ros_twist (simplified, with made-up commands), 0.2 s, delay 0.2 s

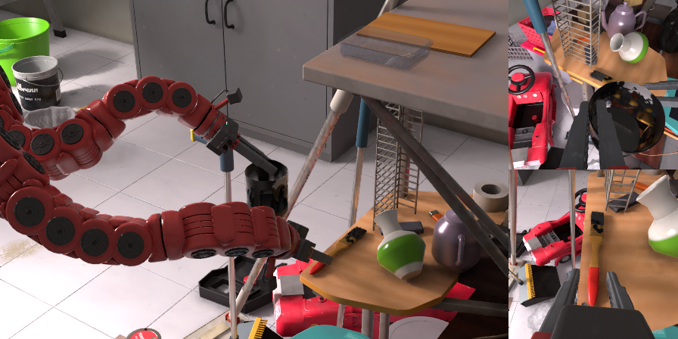R 749 -127 33, 58 48 -66, 64 -77 1, 35. L 695 33 153, 74 -25 -63, -25 -96 8, 9. Camera 377 -1427 1015, 17 85 -50, 98 -21 -3

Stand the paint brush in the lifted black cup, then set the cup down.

right_twist: {linear: {x: 0.003, y: -0.002, z: -0.021}, angular: {x: 0.00, y: 0.00, z: 0.00}}
right_gripper: {position: 0.035}
left_twist: {linear: {x: 0.000, y: 0.000, z: 0.000}, angular: {x: 0.00, y: 0.00, z: 0.00}}
left_gripper: {position: 0.000}
